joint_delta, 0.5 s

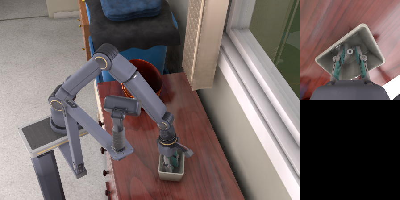R joints 51 33 -5 104 -1 32 -163, 368 -389 25, 7 -20 -98, -95 -32 0, 30. Camera -183 -1033 1203, 40 59 -70, 84 -54 3

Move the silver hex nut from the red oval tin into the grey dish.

R500487500499499513500501
